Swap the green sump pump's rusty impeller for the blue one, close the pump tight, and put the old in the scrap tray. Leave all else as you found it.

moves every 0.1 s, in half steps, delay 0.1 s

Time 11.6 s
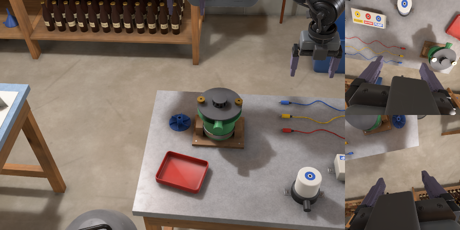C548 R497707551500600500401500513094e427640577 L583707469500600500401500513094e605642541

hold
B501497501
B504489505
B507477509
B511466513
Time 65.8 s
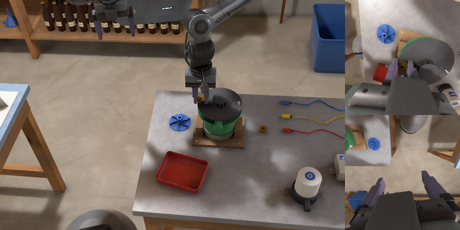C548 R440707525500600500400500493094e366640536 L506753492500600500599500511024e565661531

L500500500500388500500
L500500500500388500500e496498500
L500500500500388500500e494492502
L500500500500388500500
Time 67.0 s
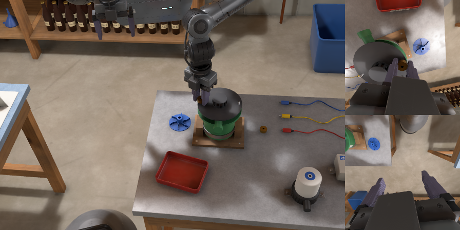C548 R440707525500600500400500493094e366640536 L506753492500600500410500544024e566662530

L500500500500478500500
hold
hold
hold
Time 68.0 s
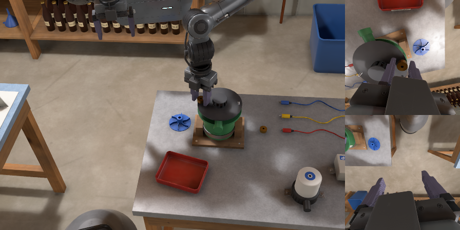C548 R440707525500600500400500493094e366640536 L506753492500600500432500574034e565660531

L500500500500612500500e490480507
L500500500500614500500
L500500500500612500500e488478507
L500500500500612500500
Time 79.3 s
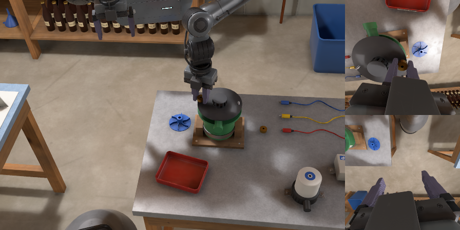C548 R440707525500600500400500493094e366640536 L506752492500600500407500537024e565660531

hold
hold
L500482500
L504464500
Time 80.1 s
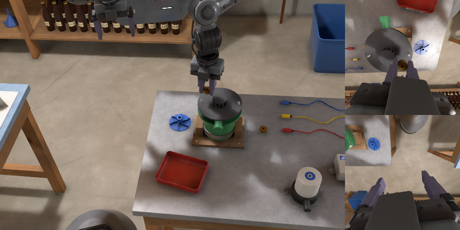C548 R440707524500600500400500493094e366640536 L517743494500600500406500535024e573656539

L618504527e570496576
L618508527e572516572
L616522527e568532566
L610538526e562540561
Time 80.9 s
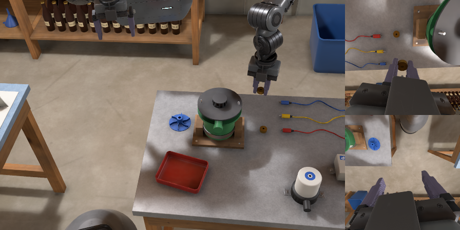C548 R440707525500600500400500493094e366640536 L559763504500600501406499535024e598671562

L508590502e513558487
L502580500e507554484
L500570500e505546488
L500560500e503538490
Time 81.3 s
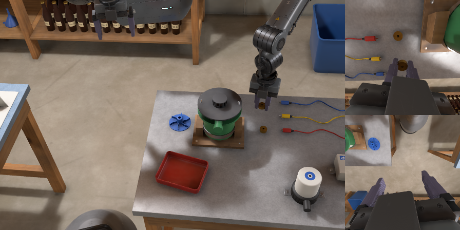C548 R440707525500600500400500493094e366640536 L560781504500600501406500535024e599683558

L500550500e504534494
L500542500e502530494
L500532500e502526496
L500522500498500500515e502520500
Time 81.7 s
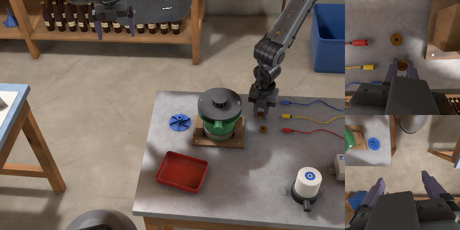C548 R440707525500600500400500493094e366640536 L560791504500600501406500535024e600690557

L500512500
hold
hold
hold
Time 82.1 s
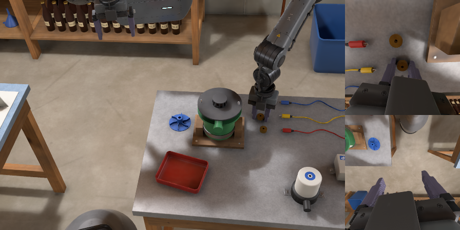C548 R440707525500600500400500493094e366640536 L560793504500600500406500535039e600691557

hold
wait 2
L500482500
L500462500
L500440498500498500500
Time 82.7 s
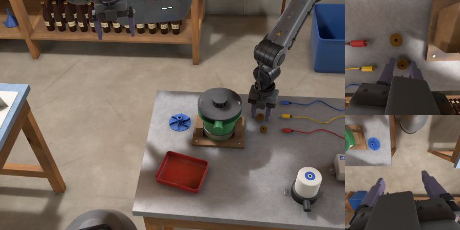C548 R440707525500600500400500493094e366640536 L560788504500600500406500535039e601690558

L500424500
L498404498500496500500
L492392496502492500524e495444510
L477390491502490500500e480422495
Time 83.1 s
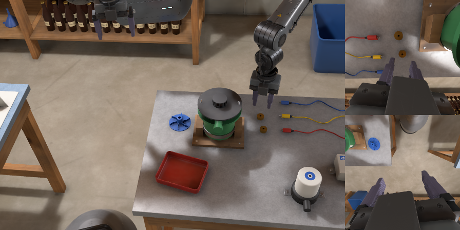C548 R440707525500600500400500493094e366640536 L559765504500600500405500531039e601682561

L463392484500488500500e469414488
L443406477500486500500e454412475
L424422472502486500500e442416461
L408440467502488500500e435434450
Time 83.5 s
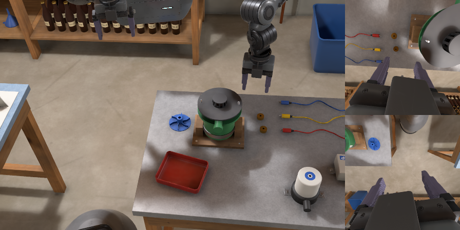C548 R440707525500600500400500493094e366640536 L547747499500600500402500522063e591663556

L402458463500488500500e433454442
L406472465500490500500e437470443
L418482469500492502500e443482451
L439496477500494502500
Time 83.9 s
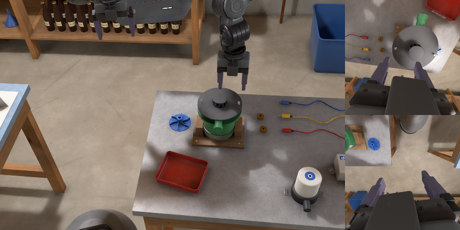C548 R440707525500600500400500493094e366640536 L527740492500600500401500514063e577655544

L459506486
L480504493
hold
hold
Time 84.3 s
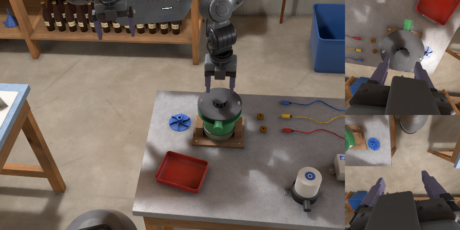C548 R440707525500600500400500493094e366640536 L521740490500600500401500513063e573655541

hold
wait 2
L502500500
hold
hold
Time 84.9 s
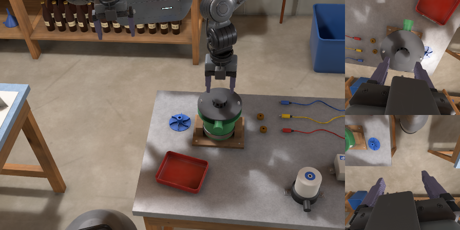C548 R440707525500600500400500493094e366640536 L522740490500600500401500513063e573655541

hold
L500516500
L500534500
L500540500
L500540500
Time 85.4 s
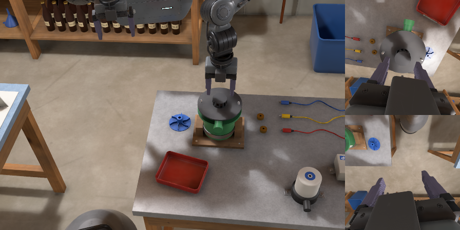C548 R440707525500600500400500493094e366640536 L522745490500600500401500513063e574658539

L502536500
L502530500e500508494
L500522500
L500516500500498500460
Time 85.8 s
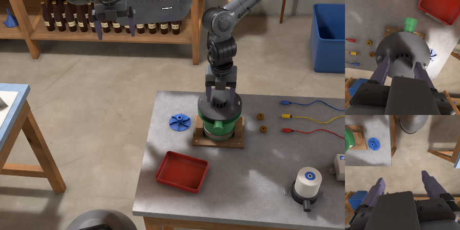C548 R440707525500600500400500493094e366640536 L522752490500600500401500513063e574660538

L500510500500498500460
L500502500500500500460
hold
hold
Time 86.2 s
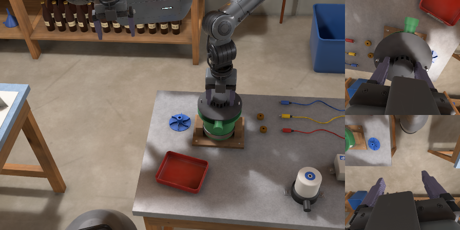C548 R440707525500600500400500493094e366640536 L522754490500600500401500512063e574661537

L500500500500500500460
L500500500500500500490
L500500500500500500490
L500500500500500500490
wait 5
L500482500
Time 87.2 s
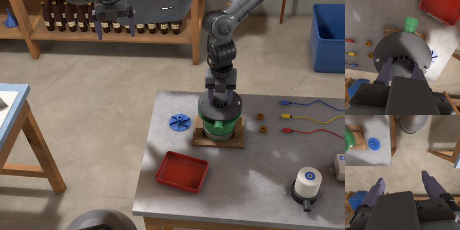C548 R440707525500600500400500493094e366640536 L522754490500600500401500512047e574661537

L502466498
L515458485
L532460470
L555470447
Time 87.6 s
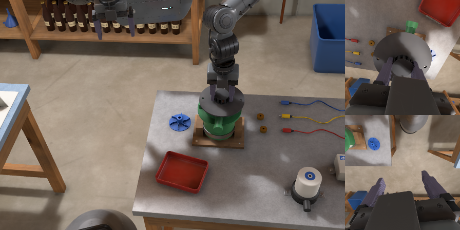C548 R440707525500600500400500493094e366640536 L525746487500600500401500512047e574658539

L574484430e492494496
L584494421
L585500417
L582520421
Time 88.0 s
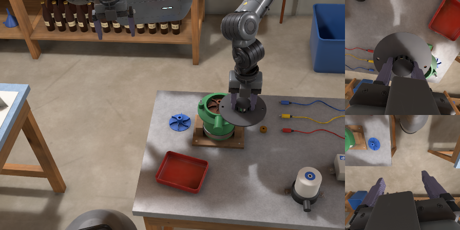C548 R440707525500600500400500493094e366640536 L543744470499600501401499512047e571659536

L576542428
L561568442
L544588459498500498500
L523596477
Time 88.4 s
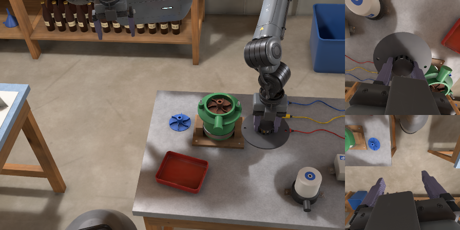C548 R440707525500600500400500493094e366640536 L556758457500600501401500512047e567669528

L509596489e509566481
L502588498e513568487
L500578500
L500566500
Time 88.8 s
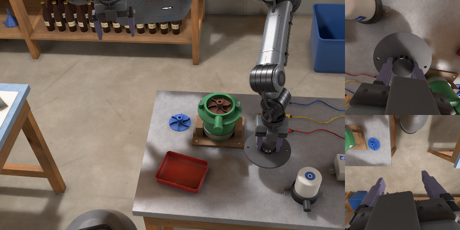C548 R440707525500600500400500493094e366640536 L558777455500600500401500512047e569683525

L500556500e500542492
L500548500
L500540500
L500528500
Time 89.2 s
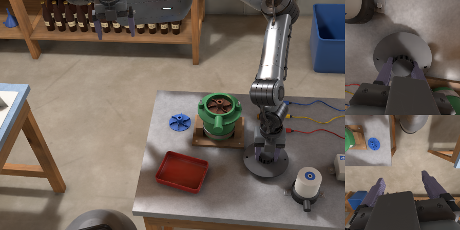C548 R440707525500600500400500493094e366640536 L558789455500600500401500512047e568690523

L500520500500500500516
L500512500
hold
hold
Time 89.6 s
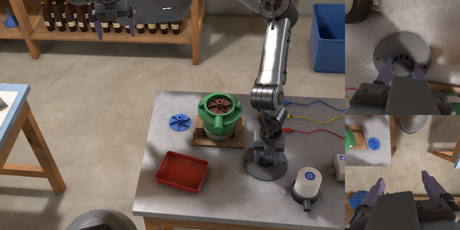C548 R440707525500600500400500493094e366640536 L558791455500600500401500512054e568692523

hold
hold
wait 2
L500482500
L500462500
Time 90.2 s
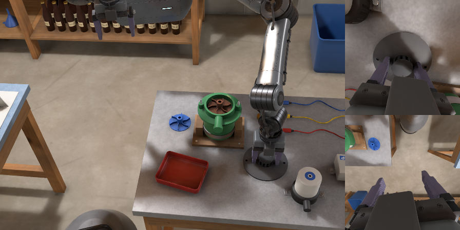C548 R440707525500600500400500493094e366640536 L558790456500600500401500512063e568691523

L498440500
L496424504
L487406513
L475398523500500500473e513438523
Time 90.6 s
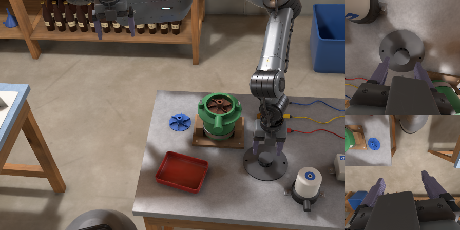C548 R440707525500600500400500493094e366640536 L556773457500600500401500512063e571682526

L462400536e514432529
L449410549e510430531
L435424560e504430534
L430436568e504442534
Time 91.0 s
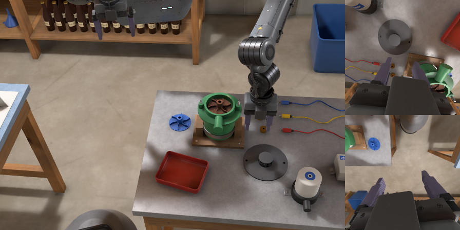C548 R440707525500600500400500493094e366640536 L545753467500600499401500512039e574667534

L426446574e500446532
L422452573e496450528
L428462566e495464520
L437472560
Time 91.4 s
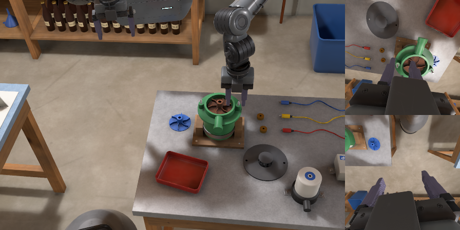C548 R440707525500600500400500493094e366640536 L529742483501600499401501512036e574656540

L452486545
L468498530
L483504515
L494502504
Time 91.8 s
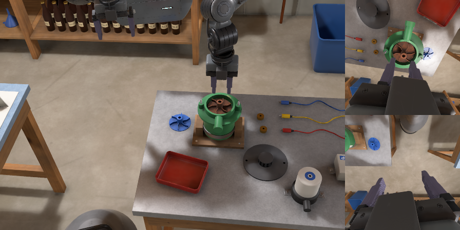C548 R440707525500600500400500493094e366640536 L522740490500600499401500512036e574655541

hold
hold
L500518500
L500538500
L498548500
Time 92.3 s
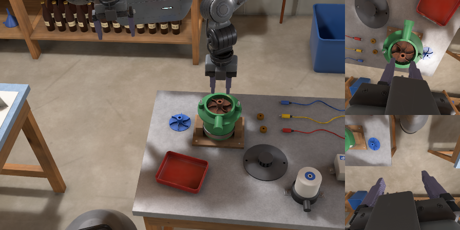C548 R440707525500600500400500493094e366640536 L522743490500600500401500512036e574657540

L498548500
L500542500
L502536500e500512492
L500528500
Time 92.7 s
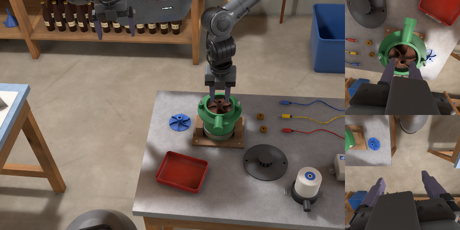C548 R440707525500600500400500493094e366640536 L522753490500600500401500512036e574662537

L500518500500500500464
L500510500
hold
hold
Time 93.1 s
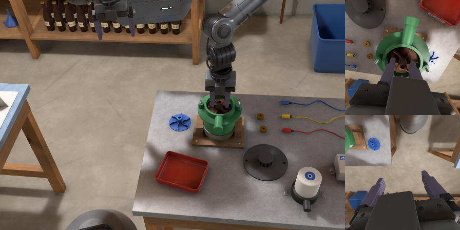C548 R440707525500600500400500493094e366640536 L522757490500600500401500512035e574663536

hold
hold
hold
hold
L500486500
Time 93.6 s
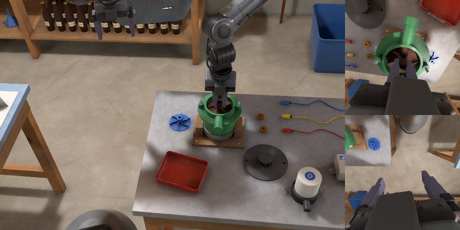C548 R440707525500600500400500493094e366640536 L522757490500600500401500512018e574663536

L500468500
L496448494
L487436483
L465450454e453472481
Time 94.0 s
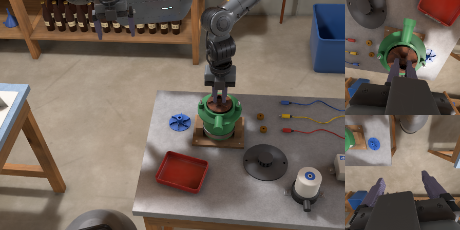C548 R440707525500600500400500493094e366640536 L520747488500600500401500512018e573659538

L446474429e423482456
L433498414e409500443
L431516408e400516440
L429526408e393526442
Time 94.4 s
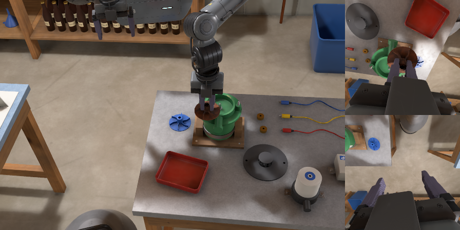C548 R440707525500600500400500493094e366640536 L506745471500600501401500512018e553658526

L429532408e387536448
L433546412e385550454
L439558419
L454570438
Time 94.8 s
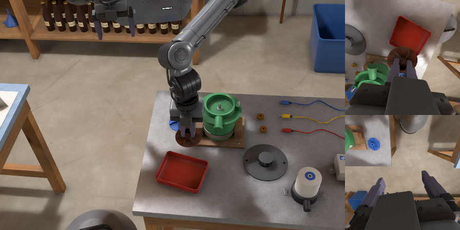C548 R440707525500600500400500493094e366640536 L491755452500600501401500512018e526669516

L470576460
L487566479
L495548490
L502526496
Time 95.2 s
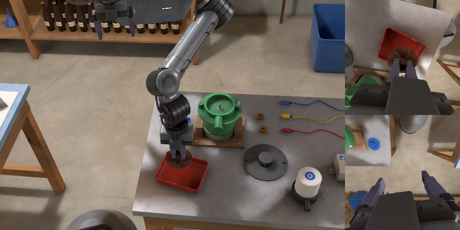C548 R440707525500600500400500493094e366640536 L486769446500600500401500512018e517681513

hold
hold
L500522498
L498544496
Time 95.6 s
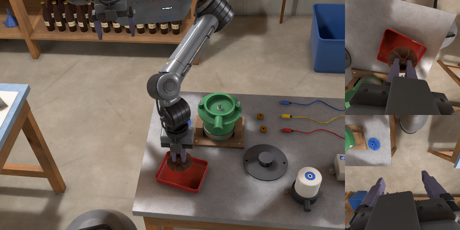C548 R440707524500600500400500493094e366640536 L486771445500600500401500512018e517683513

L498556496
L498554494
L500548496e492544494
L500540500e494538500
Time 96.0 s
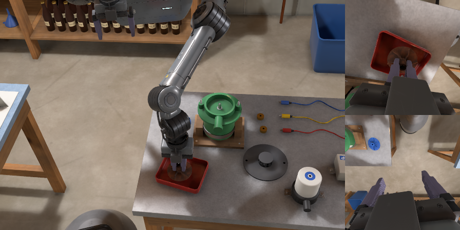C548 R440707525500600500400500493094e366640536 L486783445500600500401500512018e514692512

L500532500e496526496
L500522500500500500518e496516498
L500510500e498508498
Le500502498
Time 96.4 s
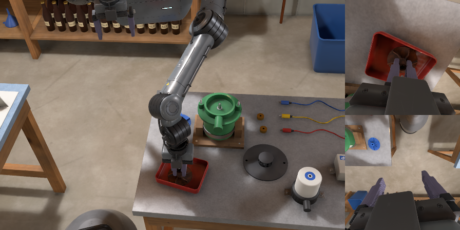C548 R440707525500600500400500493094e366640536 L486788445500600500401500512018e513696511

L500502500
hold
hold
hold
